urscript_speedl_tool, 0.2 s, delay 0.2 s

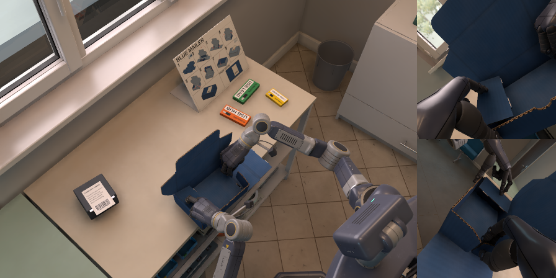R 90 1419 813, -17 98 -3, -74 -15 -65, 0, tips 15 38 123, 24 50 124, 7 52 124, -10 43 56, -22 42 51. L -19 1385 630, -25 94 23, 68 34 -64, 94, tips 15 8 124, 23 -98 127, 6 -103 125, -10 -40 66, -21 -39 60. Base. Camera 1458, 0 83 56, 100 -1 0

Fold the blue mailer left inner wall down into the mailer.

speedl(in_tool([0.000, -0.002, 0.000, 0.00, 0.00, 0.00]), a=5) # right
rq_move(255) # right
set_thumb([0.000, 0.000, 0.000]) # right
set_index([0.000, 0.000, 0.000]) # right
set_middle([0.000, 0.000, 0.000]) # right
set_ring([0.000, 0.000, 0.000]) # right
set_little([0.000, 0.000, 0.000]) # right
speedl(in_tool([-0.013, 0.006, 0.005, -0.05, -0.07, -0.24]), a=5) # left
rq_move(10) # left
set_thumb([0.000, 0.000, 0.000]) # left
set_index([0.000, 0.000, 0.000]) # left
set_middle([0.002, 0.007, 0.004]) # left
set_ring([0.000, 0.000, 0.000]) # left
set_little([0.000, 0.000, 0.000]) # left
set_base([0.000, 0.000, 0.00])
